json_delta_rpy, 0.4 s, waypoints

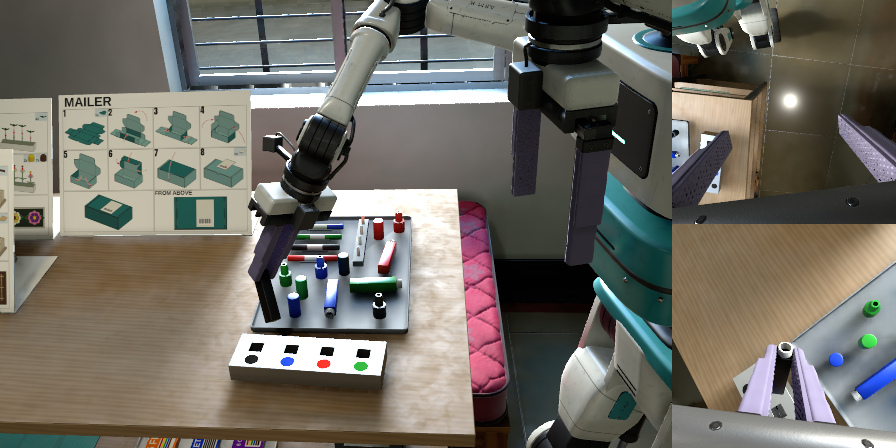R 601 -212 908, 43 -12 -89, -81 -48 -32, 19. L 310 208 1200, 0 0 -100, 0 100 0, 128. Base. Camera 599 831 1591, -10 -86 -51, -99 16 -7

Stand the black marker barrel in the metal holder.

{"right": {"position": {"x": 9.5, "y": 37.4, "z": 6.7}, "rotation": {"roll": -20.0, "pitch": -7.1, "yaw": 16.3}, "grip": 0.00}, "left": {"position": {"x": 0.0, "y": -0.1, "z": 0.0}}}
